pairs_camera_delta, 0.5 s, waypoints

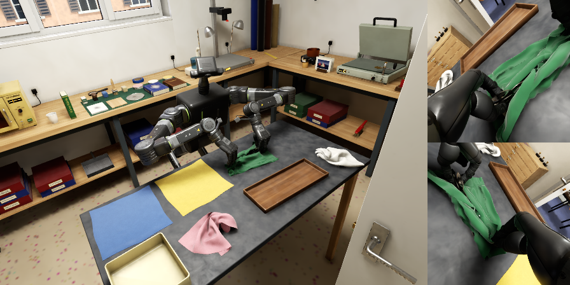R 86 89 1285, 7 84 54, 91 17 -38, 0, tips 13 46 124, 22 51 126, 4 47 125, -13 47 122, -28 49 109. L 250 36 1384, 7 84 53, -45 -45 77, 3, tips 15 -32 124, 23 -48 124, 6 -52 126, -10 -43 56, -22 -41 51. Base. Camera 823, -8 -84 -54

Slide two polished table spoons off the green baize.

R: position x=+0 y=+0 z=+0 thumb thumb_x=+7 thumb_y=+36 thumb_z=-19 index index_x=-4 index_y=-22 index_z=-11 middle middle_x=+1 middle_y=-10 middle_z=-6 ring ring_x=+0 ring_y=+0 ring_z=+0 little little_x=+0 little_y=+0 little_z=+0 | L: position x=+10 y=-7 z=+3 rotation rx=+0.7 ry=-0.3 rz=+0.1 grip=-3 thumb thumb_x=+2 thumb_y=-20 thumb_z=-6 index index_x=-1 index_y=+7 index_z=-3 middle middle_x=-1 middle_y=+13 middle_z=-6 ring ring_x=+0 ring_y=+0 ring_z=+0 little little_x=+0 little_y=+0 little_z=+0 | base forward=+0 left=+0 turn_left=+0.0
